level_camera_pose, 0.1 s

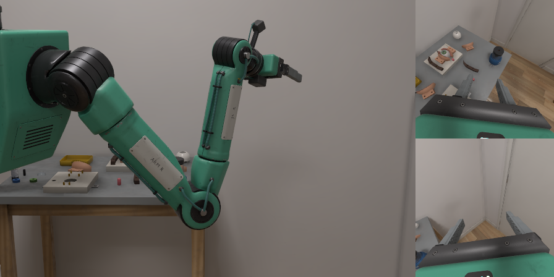R 188 151 1363, 63 36 68, 76 -13 -64, 99. L -338 300 1630, 62 72 31, 42 3 -91, 55. Base. Camera 1355, 0 22 97, 100 0 0
R547538591563536568576487436099 L415575657562572531542503409055 B500500500

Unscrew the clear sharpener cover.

R543544603553541574584487447099 L412582660551581529549500413055
